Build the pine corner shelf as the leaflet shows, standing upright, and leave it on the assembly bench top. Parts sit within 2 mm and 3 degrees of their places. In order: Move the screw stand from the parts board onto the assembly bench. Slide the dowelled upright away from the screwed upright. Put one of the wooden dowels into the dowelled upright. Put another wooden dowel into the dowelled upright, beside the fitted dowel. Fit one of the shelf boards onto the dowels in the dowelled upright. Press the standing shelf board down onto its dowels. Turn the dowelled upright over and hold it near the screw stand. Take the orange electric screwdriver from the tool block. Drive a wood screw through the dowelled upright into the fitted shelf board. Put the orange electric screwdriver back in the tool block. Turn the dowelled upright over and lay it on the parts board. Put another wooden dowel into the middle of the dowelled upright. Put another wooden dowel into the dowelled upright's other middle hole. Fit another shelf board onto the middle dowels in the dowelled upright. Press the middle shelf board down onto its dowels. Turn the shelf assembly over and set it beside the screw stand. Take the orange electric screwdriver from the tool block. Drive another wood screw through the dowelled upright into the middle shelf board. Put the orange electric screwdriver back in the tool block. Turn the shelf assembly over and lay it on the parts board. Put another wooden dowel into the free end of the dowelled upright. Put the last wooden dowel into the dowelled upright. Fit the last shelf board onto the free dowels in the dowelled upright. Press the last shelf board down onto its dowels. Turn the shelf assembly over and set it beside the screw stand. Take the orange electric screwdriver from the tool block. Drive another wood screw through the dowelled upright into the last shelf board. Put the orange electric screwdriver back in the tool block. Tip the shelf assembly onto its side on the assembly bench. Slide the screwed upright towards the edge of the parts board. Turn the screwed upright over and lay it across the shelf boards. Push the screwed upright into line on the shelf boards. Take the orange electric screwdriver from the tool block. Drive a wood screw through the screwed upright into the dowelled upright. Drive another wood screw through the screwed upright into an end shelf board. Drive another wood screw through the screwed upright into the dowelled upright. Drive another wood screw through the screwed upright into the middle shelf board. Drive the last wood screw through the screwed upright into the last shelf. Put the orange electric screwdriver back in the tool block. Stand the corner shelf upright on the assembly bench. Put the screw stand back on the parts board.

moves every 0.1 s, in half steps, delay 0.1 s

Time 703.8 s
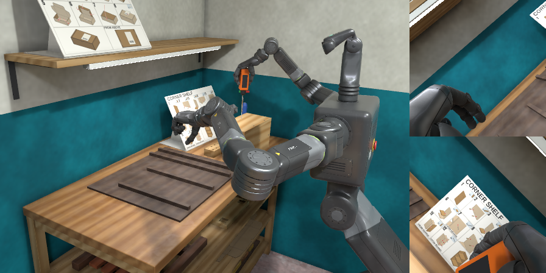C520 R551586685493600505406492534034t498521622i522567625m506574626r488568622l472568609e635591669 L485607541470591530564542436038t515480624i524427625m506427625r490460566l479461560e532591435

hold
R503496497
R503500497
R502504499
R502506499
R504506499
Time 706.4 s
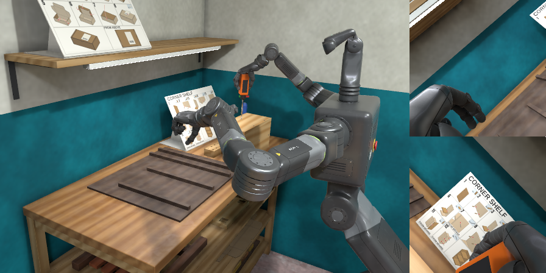C520 R551592685492599506406490534033t496522621i522566624m506574626r488568622l472568609e638595670 L485607540470591530564542436038t515480624i524427625m506427625r490460566l479461560e532591435

hold
hold
hold
R501516502
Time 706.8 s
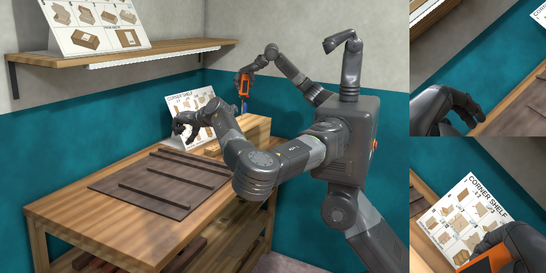C520 R551592684492599506406490534033t496522621i522566624m506574626r488568622l472568609e638595670 L485607540470591530564542436038t515480624i524427625m506427625r490460566l479461560e532591435

hold
hold
hold
R501516502
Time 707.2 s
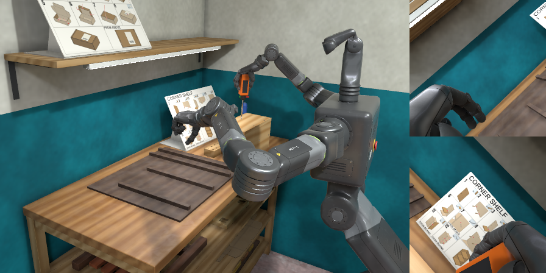C520 R551592684492599506406490534033t495522621i522565624m506574626r488568622l472568609e639595670 L485607540470591530564542436038t515480624i524427625m506427625r490460566l479461560e532591435

hold
hold
R501516502
hold
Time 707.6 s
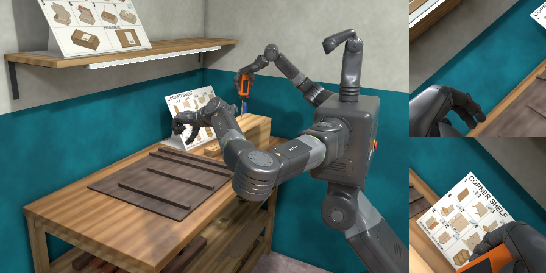C520 R551593684492599506406490534033t494522621i522565624m506574626r488568622l472568609e639595670 L485607540470591530564542436038t515480624i524427625m506427625r490460566l479461560e532591435

R501516502
hold
R501516502
hold
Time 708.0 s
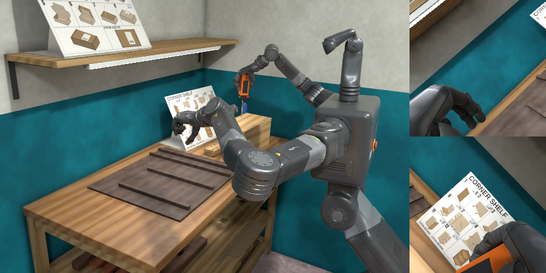C520 R551593685492599506406490534033t494522621i522565624m507574626r488568622l472568609e639595670 L485607540470591530564542436038t515480624i524427625m506427625r490460566l479461560e532591435

R501518502
hold
hold
R501518502
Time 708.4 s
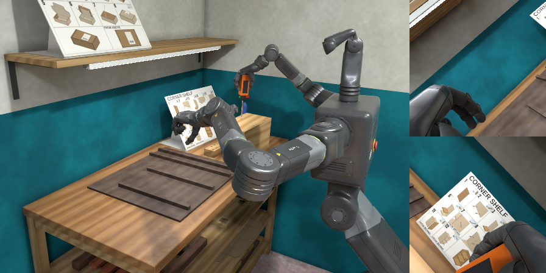C520 R551593684492599506406490534032t494522620i522564624m507574626r488568622l472568609e639595670 L485607540470591530564542436038t515480624i524427625m506427625r490460566l479461560e532591435

R501524502
R501530502
R501534502t522527496m498490497r500495498
R501538504
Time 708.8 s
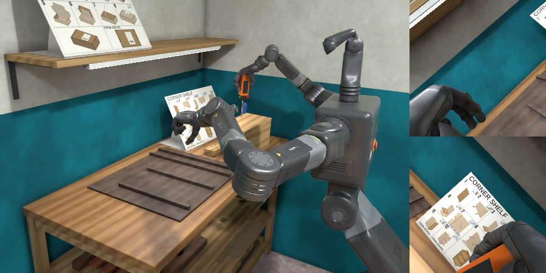C520 R551593684491599507406489533032t493521620i522564624m507574626r488568622l472568609e639596670 L485607540470591530564543436038t515480624i524427625m506427625r490460566l479461560e532591435

R499540504
R498540505
R498542505
R498544505
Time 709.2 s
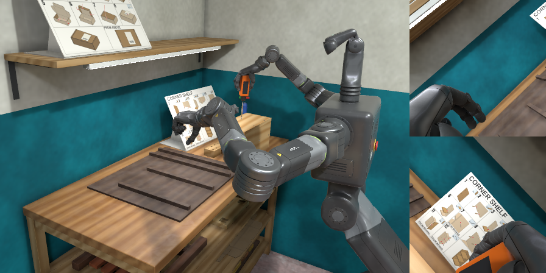C520 R552594684491599508406489533034t497521621i522565624m506574625r487567621l472568609e640596670 L485607540470590530564543436038t515480624i524427625m506427625r490460566l479461560e532591435

hold
R498544505
hold
R498544507
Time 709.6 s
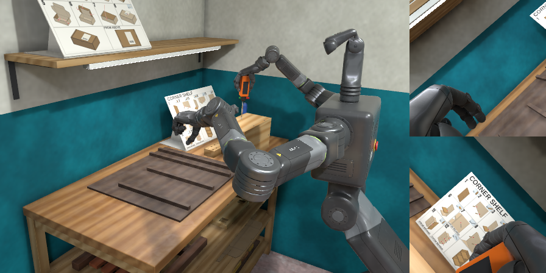C520 R552594684491599508406489533034t497521621i522565624m506574625r487567621l472568609e640596670 L485607540470591530564543436038t515480624i524427625m506427625r490460566l479461560e532591435

R498544507
R498544505
R498546505
hold
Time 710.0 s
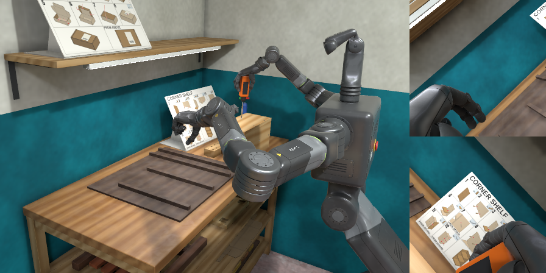C520 R552594684491599508406489533034t497521621i522565624m506574625r487567621l472568609e640597670 L485607540470590530564543436038t515480624i524427625m506427625r490460566l479461560e532591435

hold
hold
R498544505
R498546505
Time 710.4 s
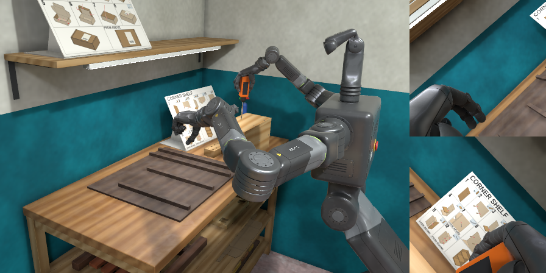C520 R552595684491599508406489533034t497521621i522565624m506574625r487567621l472568609e640597670 L485607540470590530564543436038t515480624i524427625m506427625r490460566l479461560e532591435

hold
hold
hold
R498544507
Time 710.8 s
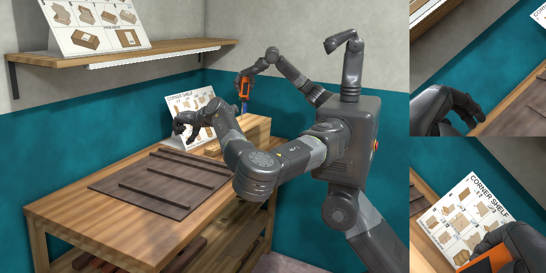C520 R552595684491599508406489533034t497521621i522565624m506574625r487567621l472568609e640597670 L485607540470590530564543436038t515480624i524427625m506427625r490460566l479461560e532591435

R498546507
hold
hold
hold
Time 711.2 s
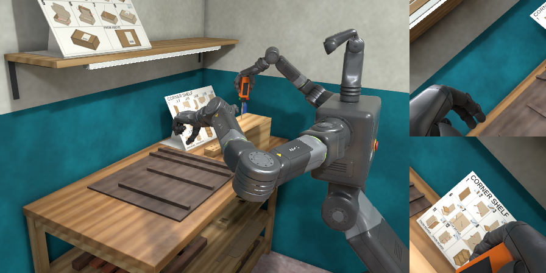C520 R552595684491599508406489533034t497521621i522565624m506574625r487567621l472568609e641597670 L485607540470590530564543436038t515480624i524427625m506427625r490460566l479461560e532591435

R498544505
R498546505
hold
hold
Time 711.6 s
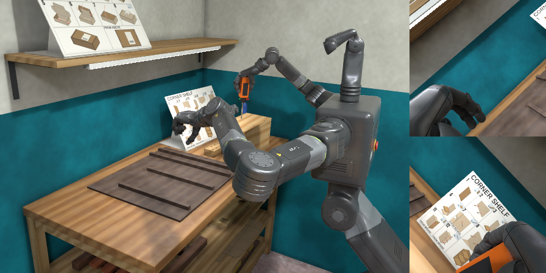C520 R552596684491599508406489533034t497521621i522565624m506574625r487567621l472568609e641597670 L485607540470590530564543436038t515480624i524427625m506427625r490460566l479461560e532591435

hold
hold
R498546505
hold
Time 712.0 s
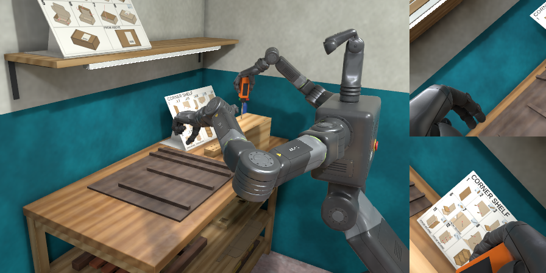C520 R552596684491599508406489532034t496521621i522565624m506574625r487567621l472568609e641597670 L485607540470590530564543436038t515480624i524427625m506427625r490460566l479461560e532591435

hold
hold
R498544507
R498546507
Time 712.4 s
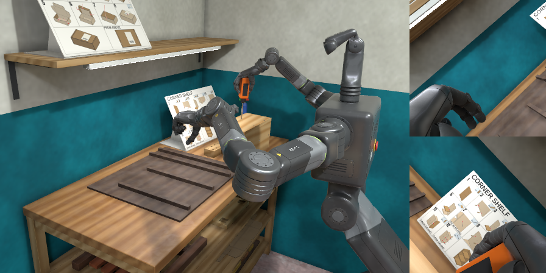C520 R552596684491599508406489532033t496521621i522565624m506574625r487567621l472568609e641597670 L485607540470590530564543436038t515480624i524427625m506427625r490460566l479461560e532591435

hold
hold
R498546505
hold
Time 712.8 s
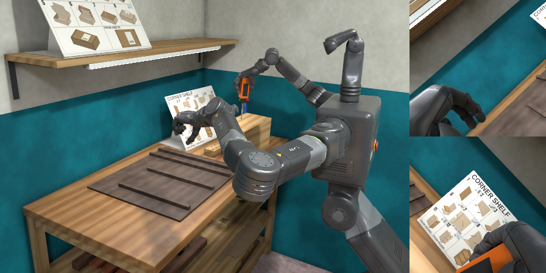C520 R552597684491599508406489532033t496521621i522565624m506574625r487567621l472568609e641598670 L485607540470590530564543436038t515480624i524427625m506427625r490460566l479461560e532591435

hold
hold
R498546505
hold
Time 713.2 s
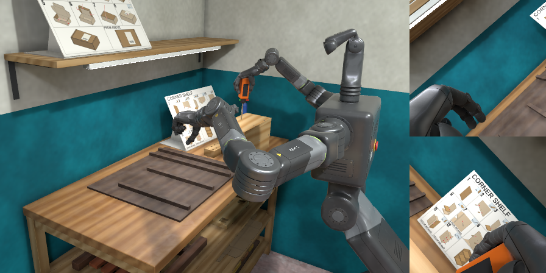C520 R552597684491599508406489532033t496521621i522564624m506574625r487567621l472568609e641598670 L485607540470590530564543436038t515480624i524427625m506427625r490460566l479461560e532591435

hold
R498546507
hold
R498546505
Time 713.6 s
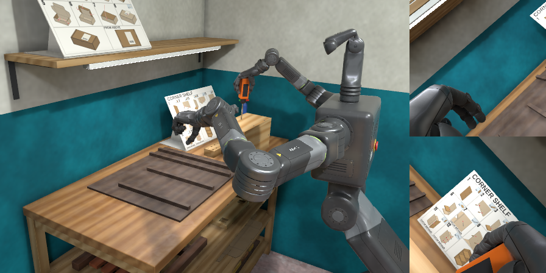C520 R552597684491599508406489532033t495521621i522564624m506574625r487567621l472568609e641598670 L485607540470590530564543436038t515480624i524427625m506427625r490460566l479461560e532591435

hold
hold
hold
hold
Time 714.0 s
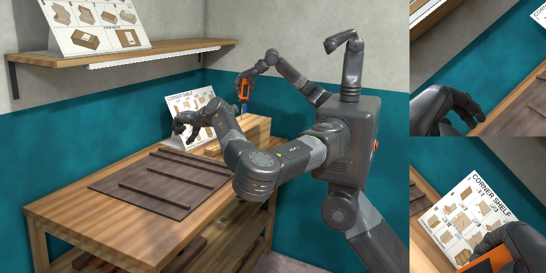C520 R551597684491599508406489532033t495521621i522564624m506574625r487567621l472568609e641598670 L485607540470590530564543436038t515480624i524427625m506427625r490460566l479461560e532591435

R500546506
hold
R500546506
hold
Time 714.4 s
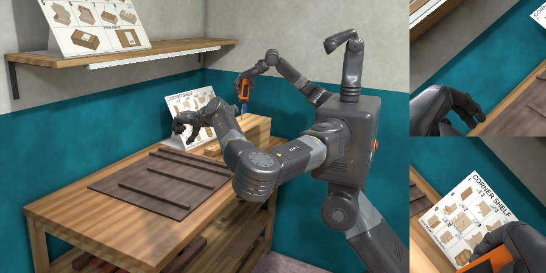C520 R552598684490599508406488532033t494521621i522564624m506574625r487568621l472568609e642598670 L485607540470590530564543436038t515480624i524427625m506427625r490460566l479461560e532591436

hold
R496522508
R496496508
R490460508
R482436504t516528494r501498500
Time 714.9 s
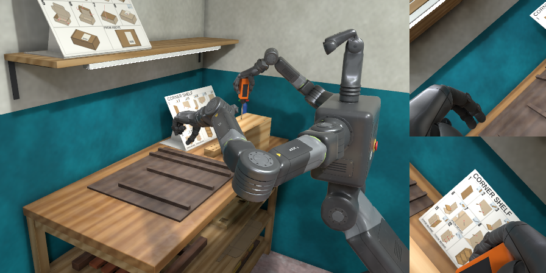C520 R551597685492600507406491532034t498520622i522566624m506574625r487567621l472568609e640597670 L485607540470591530564542436038t515480624i524427625m506427625r490460566l479461560e532591436

R454454501497502499500t508527493i498486496
R428500499
R420542500499502498500t505527493r500498499
R427566502499504498500
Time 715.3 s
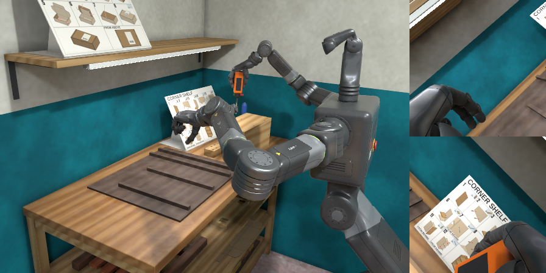C520 R542590686494600504406493534036t503521623i522569625m505575626r487566622l472568609e628592668 L485607541470591530564542436038t515480624i524427625m506427625r490460566l479461560e532591435

R444582502t504526493
R458588500499502498500
R472586499t504526493r501498500e498536494
R485578499498502501500
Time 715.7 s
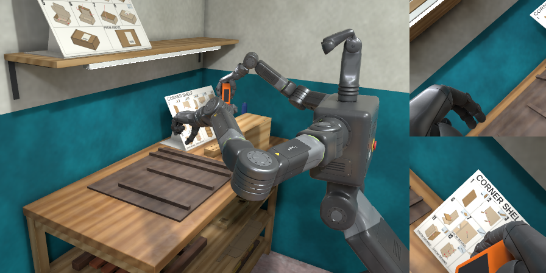C520 R529607686496600503407495536035t501521622i521568625m505575626r487566621l472568609e620598665 L484607541470591530564542436038t515480624i524427625m506427625r490460566l479461560e532591435

R496566499t503525493
R501548497
R503524497
hold
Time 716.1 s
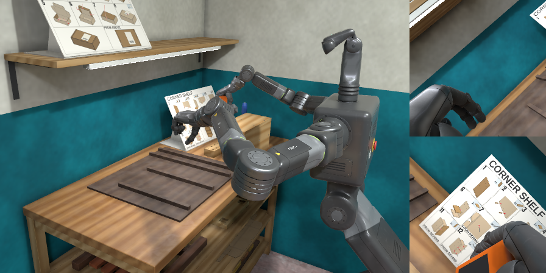C520 R527621686496600502407496537035t500521622i521568625m505575626r487567622l472568609e622605665 L485607541470591530564542436038t515480624i524427625m506427625r490460566l479461560e532591435

R502498499
Rt504525494m500489497r501496499
hold
R499504498503498501500
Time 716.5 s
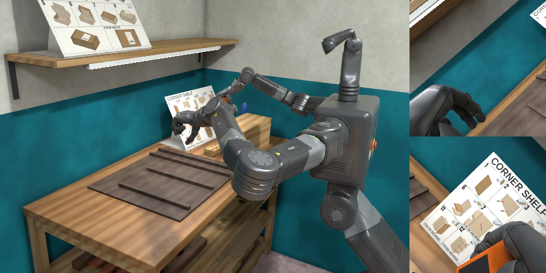C520 R527623686496600503407495537035t499521622i521567625m505575626r487567622l472568609e623606665 L485607541470591530564542436038t515480624i524427625m506427625r490460566l479461560e532591435

R499514496503496503500
R499518498503496503500
R500512500
R502506499
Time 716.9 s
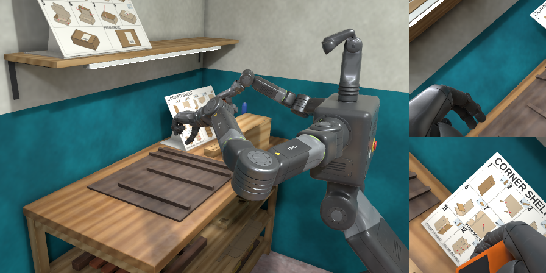C520 R526626686495600504406494534035t499521622i521567625m505574626r487567622l472568609e624607665 L484607541470591530564542436038t515480624i524427625m506427625r490460566l479461560e532591435

hold
hold
hold
hold
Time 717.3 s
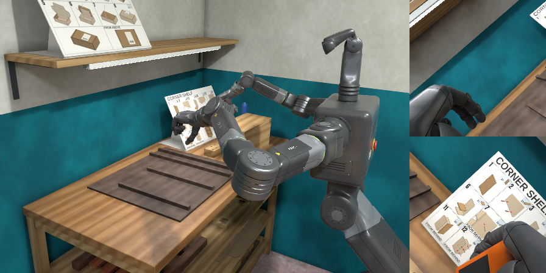C520 R526627686494600504406493534034t498521622i521567625m505574626r487567622l472568609e624608665 L485607541470591530564542436038t515480624i524427625m506427625r490460566l479461560e532591435

R502500499
R502502499
R502504499
hold
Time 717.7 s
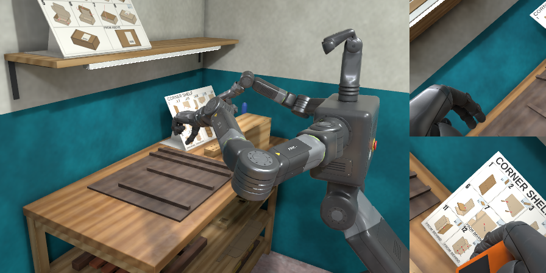C520 R526627686494600504406493534034t498521622i521567625m505574626r487567622l472568609e624608665 L485607541470591530564542436038t515480624i524427625m506427625r490460566l479461560e532591435

R502506499
hold
hold
R503484501
